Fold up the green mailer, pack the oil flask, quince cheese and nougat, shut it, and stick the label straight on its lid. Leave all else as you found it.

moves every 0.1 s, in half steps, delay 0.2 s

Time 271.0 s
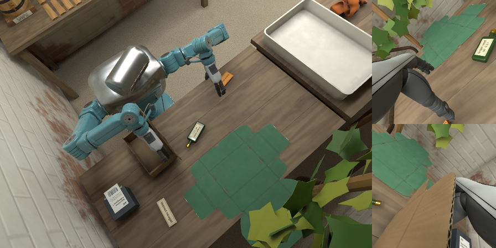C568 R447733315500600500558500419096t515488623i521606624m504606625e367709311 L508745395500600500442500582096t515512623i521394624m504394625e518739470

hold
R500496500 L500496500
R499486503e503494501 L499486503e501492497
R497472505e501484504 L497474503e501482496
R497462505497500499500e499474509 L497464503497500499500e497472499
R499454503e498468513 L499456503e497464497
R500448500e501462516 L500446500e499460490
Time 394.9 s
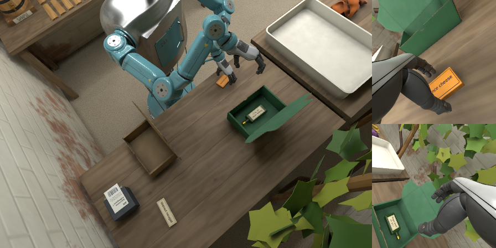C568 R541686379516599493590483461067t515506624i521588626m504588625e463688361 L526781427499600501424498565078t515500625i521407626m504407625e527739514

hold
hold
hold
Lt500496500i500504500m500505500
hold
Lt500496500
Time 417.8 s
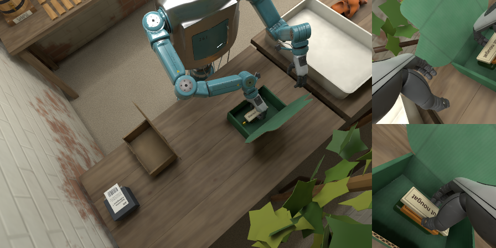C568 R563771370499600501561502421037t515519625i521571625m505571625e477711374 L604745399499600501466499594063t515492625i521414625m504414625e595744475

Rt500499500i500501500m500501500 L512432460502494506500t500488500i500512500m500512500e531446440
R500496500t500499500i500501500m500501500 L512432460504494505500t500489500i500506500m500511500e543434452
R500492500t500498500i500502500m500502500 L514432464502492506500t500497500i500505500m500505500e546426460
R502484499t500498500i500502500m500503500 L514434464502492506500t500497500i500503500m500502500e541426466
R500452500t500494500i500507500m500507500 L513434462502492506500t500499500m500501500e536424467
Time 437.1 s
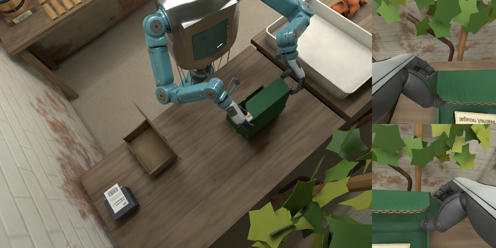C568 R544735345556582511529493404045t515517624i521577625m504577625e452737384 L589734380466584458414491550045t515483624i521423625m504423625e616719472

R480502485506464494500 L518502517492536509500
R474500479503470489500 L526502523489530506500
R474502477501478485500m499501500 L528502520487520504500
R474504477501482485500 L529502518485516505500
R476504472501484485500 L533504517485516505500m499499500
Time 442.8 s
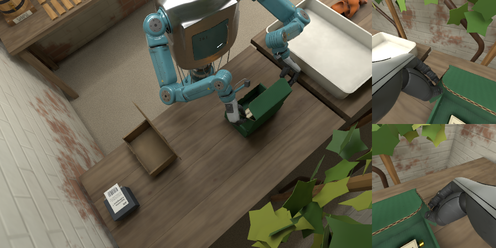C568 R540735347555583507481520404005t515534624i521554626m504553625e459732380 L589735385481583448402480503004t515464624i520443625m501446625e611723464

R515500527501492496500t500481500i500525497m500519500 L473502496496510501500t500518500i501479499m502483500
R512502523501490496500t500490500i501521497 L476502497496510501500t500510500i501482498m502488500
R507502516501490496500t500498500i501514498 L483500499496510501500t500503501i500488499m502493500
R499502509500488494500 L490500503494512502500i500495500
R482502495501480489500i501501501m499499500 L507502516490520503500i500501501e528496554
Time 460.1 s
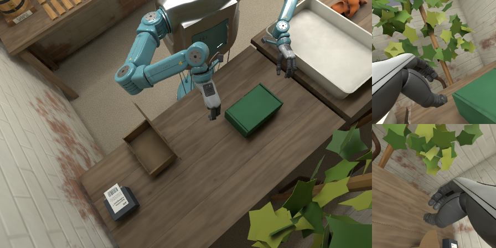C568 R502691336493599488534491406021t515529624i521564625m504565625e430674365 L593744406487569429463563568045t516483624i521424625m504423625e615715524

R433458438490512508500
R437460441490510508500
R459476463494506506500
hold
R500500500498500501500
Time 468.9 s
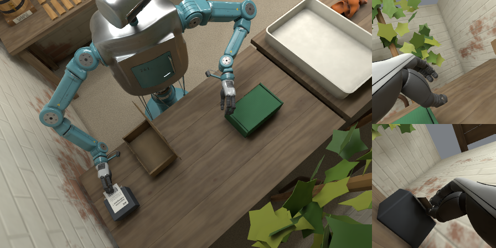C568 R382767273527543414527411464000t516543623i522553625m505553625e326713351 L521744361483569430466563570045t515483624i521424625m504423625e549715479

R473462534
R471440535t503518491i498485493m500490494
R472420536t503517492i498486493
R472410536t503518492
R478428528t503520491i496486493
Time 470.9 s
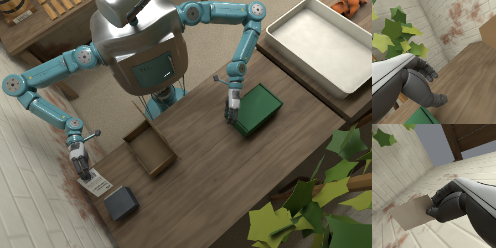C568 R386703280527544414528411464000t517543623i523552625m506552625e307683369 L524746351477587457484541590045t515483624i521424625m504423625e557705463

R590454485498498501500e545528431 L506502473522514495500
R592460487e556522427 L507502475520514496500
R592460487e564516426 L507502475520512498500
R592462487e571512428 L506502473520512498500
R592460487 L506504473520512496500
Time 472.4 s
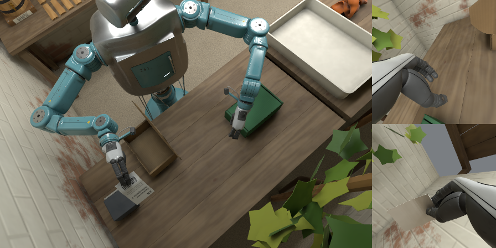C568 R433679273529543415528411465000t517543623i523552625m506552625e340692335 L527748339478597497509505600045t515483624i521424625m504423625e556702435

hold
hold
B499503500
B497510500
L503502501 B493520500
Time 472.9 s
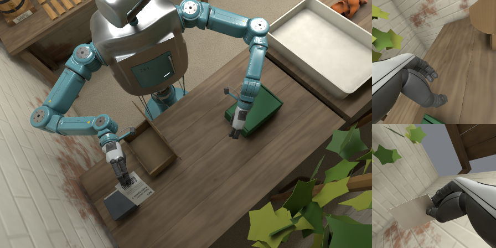C568 R433680273529543415528411465000t517543623i523552625m506552625e340692335 L527747339478597497509505600045t515483624i521424625m504423625e556702435

Rt504523489m499489493 B489530500
L503500503 B485539500
B483547500
B481554500
B479558500
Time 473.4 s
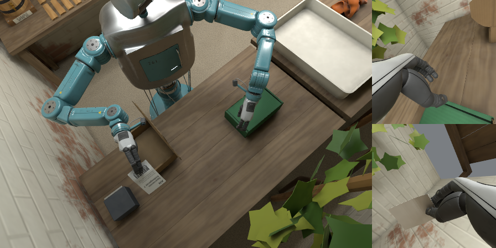C568 R444680284529543415528411465000t518542623i523552625m508551624e350692344 L539748350478597497508505600045t515483624i521424625m504423625e566702444

Rm496488493 B478560500
B478561500
B478561500
B479558500
B480554500
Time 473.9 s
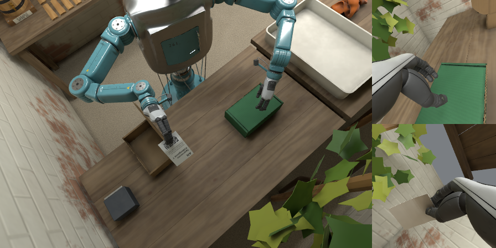C568 R469679309529543415528411465000t518542623i523552625m509551624e374692368 L564748375478597497508505600045t515483624i521424625m504423625e590702468

B483547501
B486540501
B489531500
B492521499
B496511500
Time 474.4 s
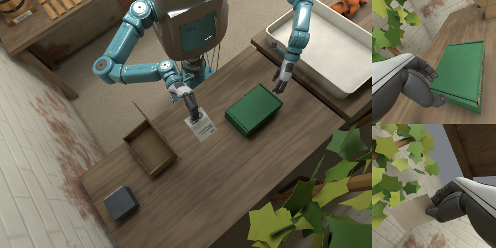C568 R490679329529543415529411465000t518542623i523552625m509551624e395692389 L584748395478597497508505600045t515483624i521424625m504423625e611702490

hold
hold
hold
hold
hold
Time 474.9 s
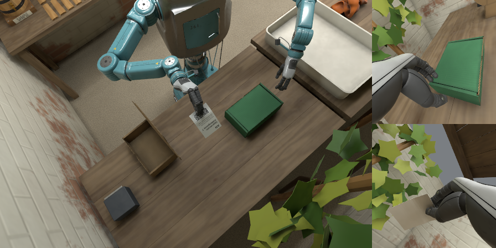C568 R493680331529543415528411465000t518542623i523552625m509551624e400692393 L587748398478597497508505600045t515483624i521424625m504423625e616702494

hold
Rt504524489i496483491m497487492
hold
Rm498488493
Rt504524488m502493496
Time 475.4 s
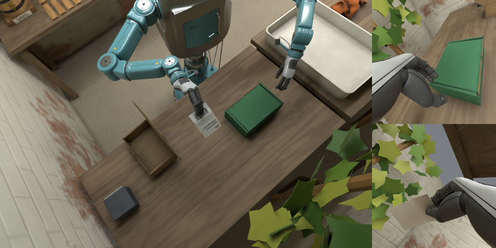C568 R493679332529543415528411465000t517542623i523552625m505551624e400692393 L587748398478597497508505600045t515483624i521424625m504423625e616702494

R505504503t502524488i495482491m503496498
R528524520 L501500496502502499500
R555546541t501523488i495480489m501492495 L500500494506504498500
R569558549 L501502491506504500500
R570560549e566536483 L501502491506504500500
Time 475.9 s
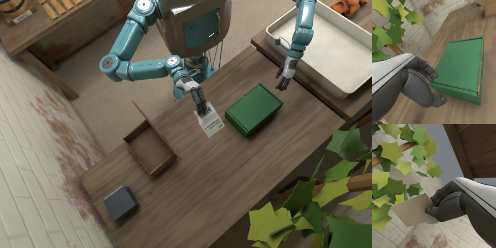C568 R497683335530543415528411465000t520544623i524553625m505550624e402693393 L587747398478598498509504599045t515483624i521424625m504423625e615702493

R569558549t499522489i497479489e569534486 L501500491506504498500
R569556551e570538490 L501500491506504498500
R569558551e574542495 L501502491508504498500
R569558549e576540501 L501502491506504498500
R569558549e576540507 L499502492506504498500
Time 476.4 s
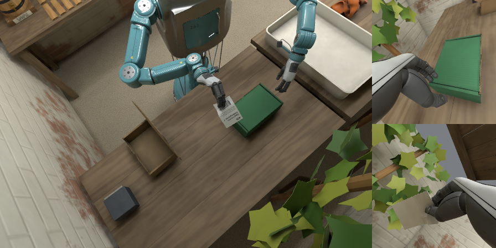C568 R516698348530543415528411465000t521544623i522553625m505549623e419704389 L587748396479598505513498599045t515483624i521424625m504423625e614701488

R569558549t497522489m499493496e576540513 L501500491506504498500
R569558551e575540518 L499500492506504498500
R569558549e574538522 L501502491506504500500
R569558549t497522489i497478488m501496498e574538526 L501502491508504499500
R569556549e574534533 L501500491506504498500
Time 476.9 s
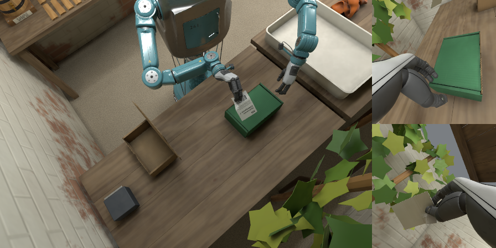C568 R534714361529543415528411465000t520544623i522553625m503548623e440714391 L588748394481598511517492598045t515483624i521424625m504423625e612701483

R567556550e571532538 L499500492506504498500
R567560550e569532543 L499500492506504498500
R558568542t496521490i497479489m501494497e559532544 L500502494506502498500
R544572532e545530542 L502502493504502499500
R523560520 L502502493504502499500
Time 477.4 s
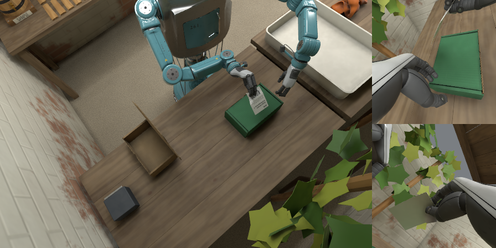C568 R552730374529543415528411465000t520544623i522553625m504549624e459724400 L588748391482597518520486597045t515483624i521424625m504423625e610700478

R509542508 L500500494504504499500
R500522500t495519491m501495497 L499500496
Rt493512495i499483492m501497498
hold
Rt493513494m500497498
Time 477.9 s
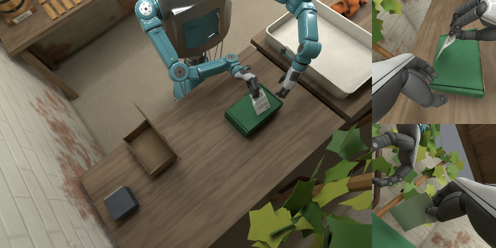C568 R557742378529543415528411465000t519544623i521553625m504549624e466730407 L588749390484596521522483596045t515483624i521424625m504423625e608700474

Ri503482491
hold
R500508500 L497500497
R500522500 L488502489
R497532505 L480504483
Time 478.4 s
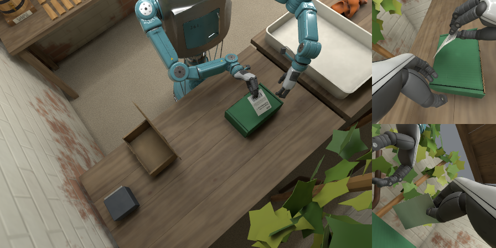C568 R557742378529543415528411464000t516542623i517552624m504550624e466730407 L588749390484596521522483596045t515483624i521424625m504423625e608700474

R494534508 L477504482
R491534511t495515493i502484492 L477504482
R490532514 L479504482
R488532514 L479504482
R487530513i500487494e496508508 L477502482
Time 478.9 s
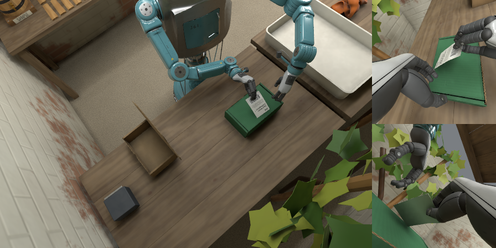C568 R555750379529543415528411465000t516542623i519552624m504551624e465733410 L583750386484596521522483596045t515483624i521424625m504423625e606700470

R489532512 L477504482
R491532511t497517493i499489495 L479504482
R494526508 L483504487
hold
hold
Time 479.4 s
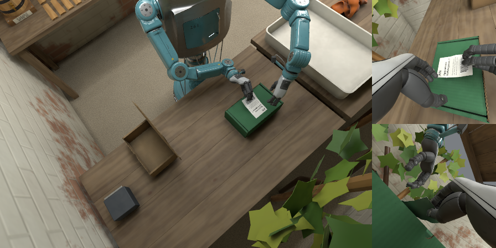C568 R552758383529543415528411465000t513541623i520551624m504552625e464736413 L577751381484596521522483596045t515483624i521424625m504423625e602701465

R500500500 L500500500
hold
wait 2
Rt500517493m500493496
L497500499
hold
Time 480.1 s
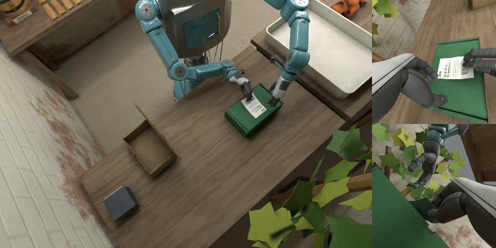C568 R552759383529543415528411464000t513541623i520551624m504552625e464737413 L576751381484596521522483596045t515483624i521424625m504423625e601701465

hold
Ri500488495m501494497
L497500497
R497500499500496500500 L474510479
R494500496500492500500 L454524462
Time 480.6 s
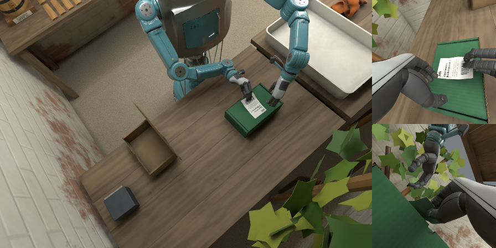C568 R552759383529543415528411464000t513541623i519551624m503551624e464737413 L576751381484596521522483596045t515483624i521424625m504423625e601701464

L452540463
R497500499 L466548473
L485542486500500500500
L494532496
L500518500
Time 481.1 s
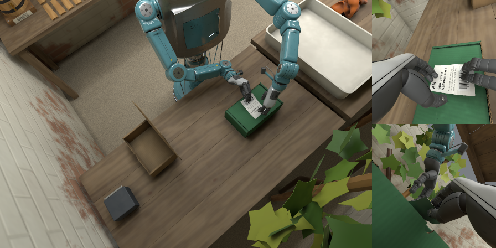C568 R552759382532543416530411466000t513541623i519551624m503551625e462736412 L567759373484596521522483596045t515483624i521424625m504423625e593704457

L501514504
Rt501519492i501487494 Lm499495502
Rt501520491i500486493m501493496 Lm499494503
Rt501516494i499490495m501495497
Rt500506498i496496498m500498499 Lm499493503
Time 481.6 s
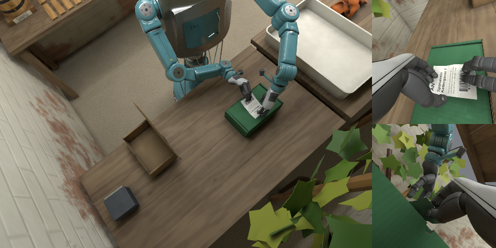C568 R552759382532543416530411466000t513541623i523550624m503551625e462736412 L566761372484597520522484596043t515483624i521424625m504427623e591706456

Rt499500500i495501500m500501500 Lm499492503
Rt500499500i498502500m500501500 Lm499491504
Rt500498500i499503500m500502500
Rt500498500i499503500m500503500 Lm499490504
Rt500494500i500506501m500507500 Lm499489504
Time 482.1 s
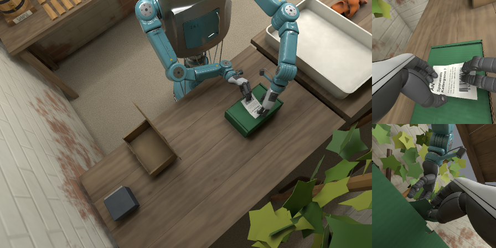C568 R552759383532543416530411466000t513539624i520552624m503553625e462737412 L566761372484597520522484596043t515483624i521424625m504427624e591706456

Rt501486500i500512501m500513500 Lm499488504
Rt501482500i501514501m500514501
Rt502483499m501510500 Lm499487503
Rt501487499i501506500m501505500 Lm499486503
Ri501502500 Lm499485503
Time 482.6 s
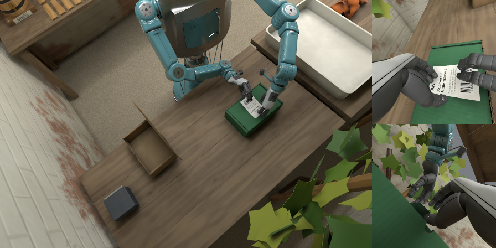C568 R551759382532543416529411466026t515525624i520565625m503567625e462737412 L566761372484597520522484596043t515483624i521424625m504427625e592706456

hold
Rt500492501 Lm500487503
R499506503 Lm500486503
Rt500493502
R499506503 Lm499486503
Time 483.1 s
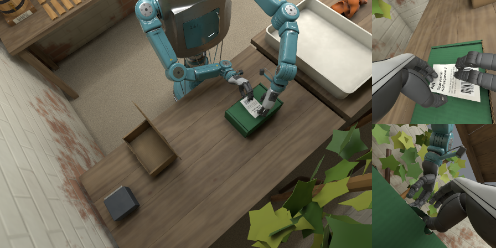C568 R552758382532543416529411466033t515522623i521569625m504570625e462736412 L566761372484597519522484596044t515483624i521424625m504424625e592706456

R496506506
R490506509t500494501
R485506518t500494501
R480504528t498493501
R471500535 Lm498485503
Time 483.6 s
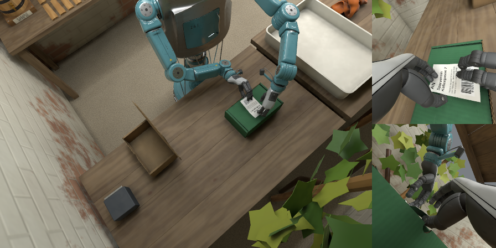C568 R550758383532543416529411466031t518523624i521569625m504570625e461737412 L566761372484597519522484596044t515484624i521424625m505424625e592706456

R468498531503498501500e476502491
R472494511514494504500t498496501
R479490488527488504500t499503500
R484488476533486506500t500507499
R483488474533486506500t500507499
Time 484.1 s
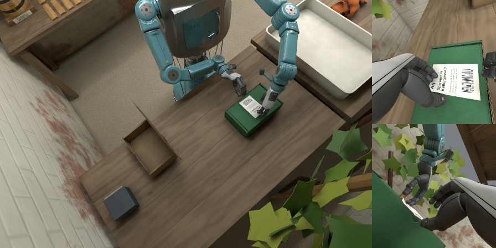C568 R543757390534549420532414461038t515516625i521569625m504570625e455737410 L566760372484597519522485596045t515484624i521424625m504423625e592706456

R483488474533486506500
R483488474535484505500e450464464 Lm499486503
R483490474535484505500e453460465
R485490473533486504500t500501500e457460470
R489492472533486504500e460460473
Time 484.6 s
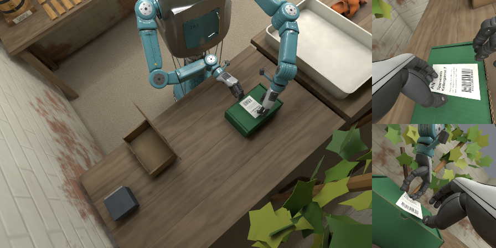C568 R539755384541573445543431441031t515524624i521569625m504570625e441730400 L566760372484597519522485596045t515484624i521424625m504423625e592706456

R493494471535486505500
R495496470535486505500
R496496470533484506500
R500500466533484506500
R502502466535486505500
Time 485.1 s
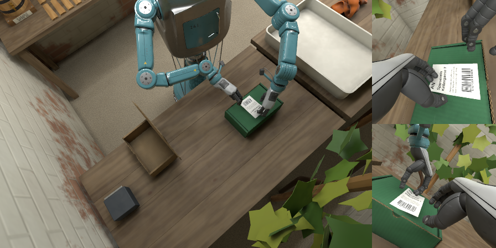C568 R536753378543587476554454430030t515524624i521569625m504570625e431720393 L566760372484597519522485596045t515484624i521424625m504423625e592706456

R504502467535486505500
R507502468536486507500e508444480
R508504468536486507500e517440482 Lm500486503e499496498
R508504466535486505500
R507504464535486505500e529466493
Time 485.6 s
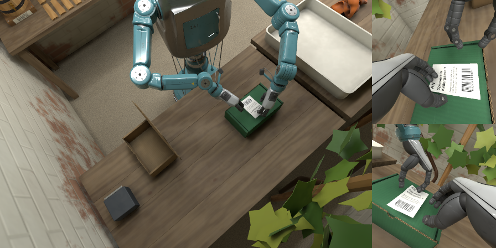C568 R537754372539592510566480428030t515524624i521569625m504570625e429707388 L566760372484597519522485596045t515484624i521424625m504423625e592706456

R508504466535486505500e535494499
R510506467533486506500 Lm499486503
R509514470533486506500
R510524472533486504500
R508536474528486501500
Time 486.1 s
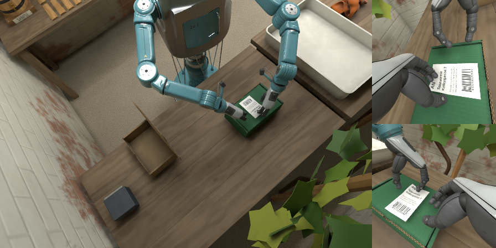C568 R539754364531585542575506434030t515524624i521569625m504570625e438701386 L566760372484597519522485596045t515484624i521424625m505423625e592705456

R506542485517492501500 Lm498486503
R500540494
R499524496
Rm499501502
R495518497m499502502
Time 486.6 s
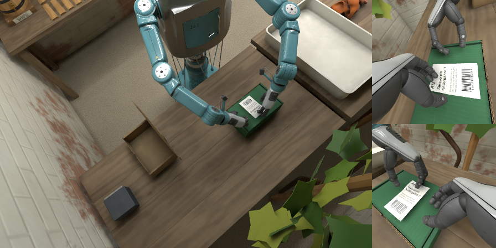C568 R540761361527577559580516442029t515524624i521569625m505568623e454708391 L566760373484597519522485596045t515484624i521424625m504422625e592705456

Rm499503503 Lm499487503
Rm499504503
Rm498504503 L503512501
Rm498505503 L503506501
L503498501m499488503
Rm498506504 L502492499m499489502
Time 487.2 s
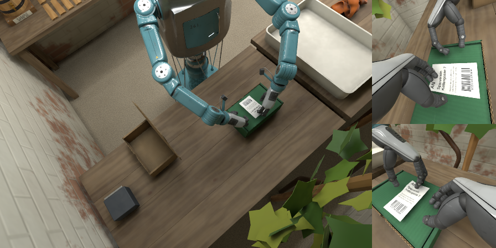C568 R540761360527577558580516442029t515524624i521569625m505567624e454708391 L566760373484597520522484596046t515484624i521424625m504422626e592705456

Rm498507504 L500486500m500493501
Rm498508504 L500482500m500498500
Rm498509504 L502486499m501509498
Rm498510504 Lm501511497
Lm501510497
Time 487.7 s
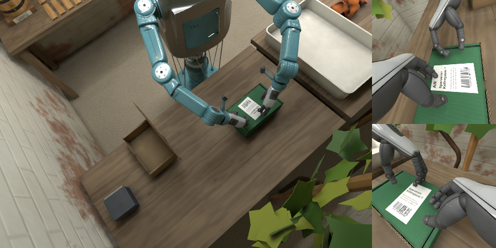C568 R540761360527577558580516442028t515524624i521569625m504566624e454708391 L566757373484596521522483596051t515484624i521424625m503412628e593703456

Rm497511504 L499502498
Rm497512504
hold
Rm498513504
L501504496
Rm498514504
hold
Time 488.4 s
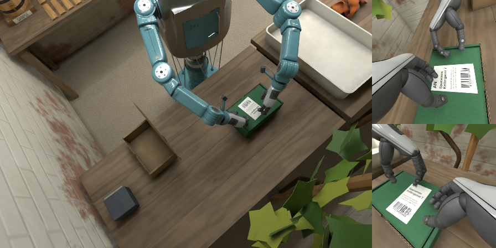C568 R540761360527577558580516442029t515524624i521569625m504567625e453708391 L566756373484596521522483596045t515484624i521424625m504423625e593703456

Rm497515504
hold
R496510499494502506500m497515504
R497492503482504510500m498516504
R498484507474508511500m498515504
R499486511467510509500e460454479
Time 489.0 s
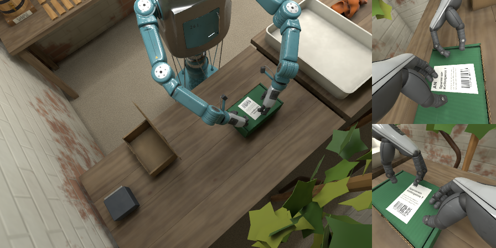C568 R540760361526578557580516442029t515524624i521569625m504568625e452708390 L566757373484596521522483596045t515484624i521424625m504423625e592703456

R502490514465510509500m501497499e472446484
R503494516465508509500m502489497
R503498516465508509500m502488497
R503498516465508509500m501492498
R505498515465508509500
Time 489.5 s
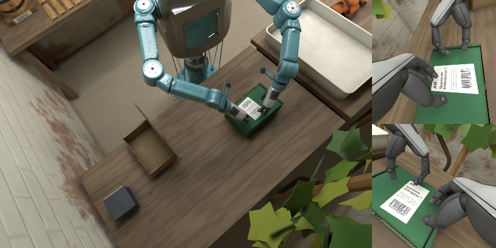C568 R540758363522593530574504433034t515524624i521569625m503578627e444696386 L566757373484596521522483596045t515484624i521424625m504423625e593703456

R505500515465508507500
R504502513465510507500
R507504515465510509500
R509510514469508508500
R508522510477504506500
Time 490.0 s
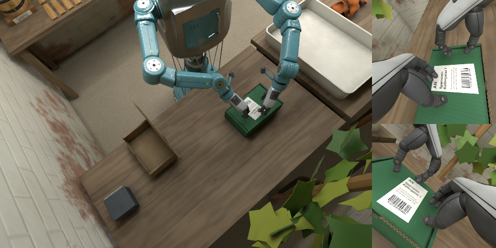C568 R541758365515599497569487429030t515524624i521569625m504570626e446693386 L566757373484596521522483596045t515484624i521424625m504423625e593703456

R504522507486502502500
R501514504
hold
hold
R503502501
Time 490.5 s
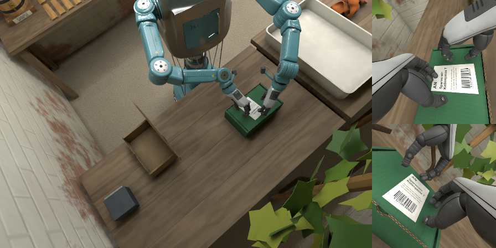C568 R542761367511597479567477429030t515524624i521569625m504570626e451697387 L566757373484596521522483596045t515484624i521424625m504423625e593703456

R506502504
R509504508
R509502508t501499500
R508502506t502499500
R508502504
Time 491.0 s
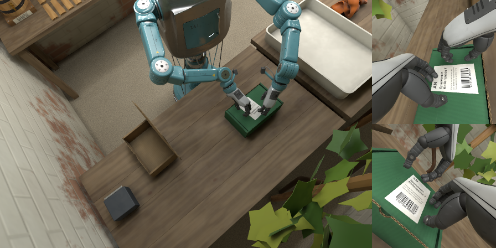C568 R544762368511597479567477429029t514525624i521569625m504570626e452697388 L566757373484596521522483596045t515484624i521424625m504423625e593703456

R506502504t502499500
R506502504
Rt502499501
R503502503
Rt503499501
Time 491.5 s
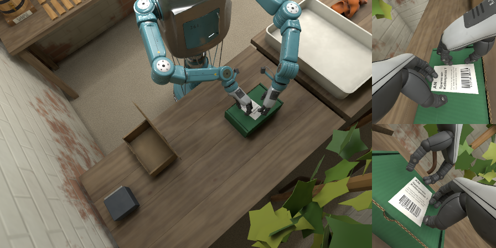C568 R545762369511597479567477429030t514524624i521569625m504570626e454697388 L566757373484596521522483596045t515484624i521424625m504423625e593703456

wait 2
R503504503t504498500
Rt505498500
R504504505
R506502504
R506502504
Rt505499500
hold
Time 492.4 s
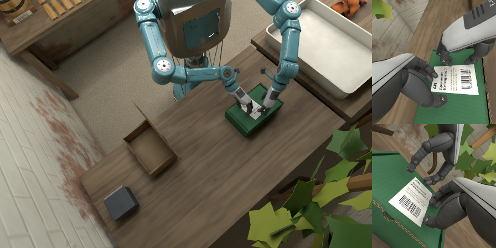C568 R546761370510597479567477429030t515524624i521569625m504570626e455697388 L566757373484596521522483596045t515484624i521424625m504423625e593703456

Rt503500500
R503502503t503500501
hold
R501502504500498500500t503500501 L504500505500498500500
R501504504502488499500t503500500 L519502534501492502500
R503504503502474499500e481488494 L537506564501488504500
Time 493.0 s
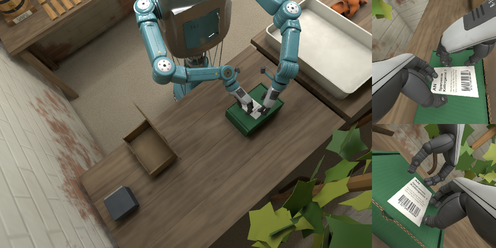C568 R546761370510597479567477429030t516524625i521569625m504570626e455697388 L566757373484596521522483596045t515484624i521424625m504423625e593703456

R503504503501468497500t502499500 L546512576501486504500
R501504502503466497500 L541518569501486504500
R501504502504466499500 L524526543
R501504502504470499500 L509528516
R503504501501480497500 L501520502
